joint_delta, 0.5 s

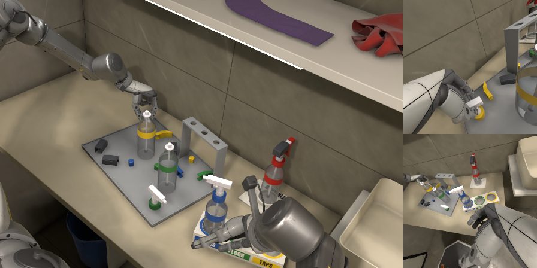R joints 59 99 -61 114 -50 62 -144, 433 -267 288, -51 59 -62, 82 13 -55, 72, tips 11 7 134, 25 95 135, 7 95 135, -12 95 131. L joints 87 68 -126 78 -13 12 140, 725 364 72, -3 -19 -98, -98 19 -1, 14, tips 16 -33 134, 26 -63 136, 7 -63 136, -11 -44 71. Torso joints 716. Base. Camera 29 -606 976, 55 55 -63, 76 -65 10

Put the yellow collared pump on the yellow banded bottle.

R500500500500500500500501t500500500i500501500m500500500r500500500 L500500500500500500500486t502478492i497509496m499509495r500500496 B500500500
